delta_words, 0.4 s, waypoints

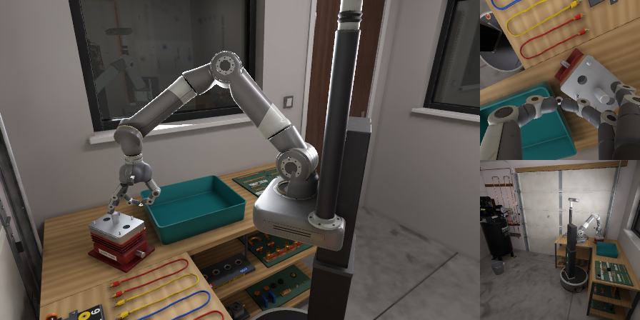R -377 525 914, 0 100 0, -99 1 -11, 5, tips 0 -16 158, 30 100 174, 0 12 160, -30 100 174. Base. Camera 753, 0 35 94, 100 0 0

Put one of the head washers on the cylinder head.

R left 54 down 32 near 58 ccw 7 close 4t500503498i500500499m500496497r500500500 B500500500
